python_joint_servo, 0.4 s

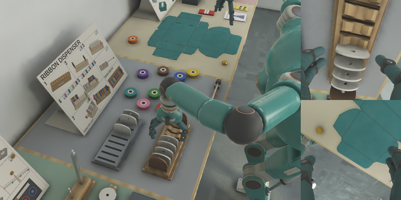R joints 127 114 -85 120 110 -96 89, 379 -401 983, 0 0 -100, 57 -82 -1, 126, tips 0 -75 146, 12 74 147, -12 74 147. L joints 122 93 -102 114 100 -74 48, 461 340 856, 0 1 -100, -100 -9 0, 91, tips 0 54 145, 12 -54 146, -12 -54 147. Torso joints 383. Base. Camera 284 1079 1750, 23 -69 -68, -95 -31 -1
right.servo_j([2.213, 1.991, -1.489, 2.093, 1.928, -1.677, 1.552])
right.gripper.move(0.126)
right.move_thumb(0.000, -0.075, 0.146)
right.move_index(0.012, 0.074, 0.147)
right.move_middle(-0.012, 0.074, 0.147)
left.servo_j([2.129, 1.630, -1.782, 1.986, 1.750, -1.287, 0.838])
left.gripper.move(0.091)
left.move_thumb(0.000, 0.054, 0.145)
left.move_index(0.012, -0.054, 0.146)
left.move_middle(-0.012, -0.054, 0.147)
torso.move(0.383)
base.move(0.000, 0.000, 0.000)

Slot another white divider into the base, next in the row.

right.servo_j([2.211, 1.991, -1.490, 2.094, 1.927, -1.675, 1.552])
left.servo_j([2.170, 1.467, -1.756, 1.672, 1.844, -1.361, 0.694])
left.move_middle(-0.012, -0.055, 0.147)
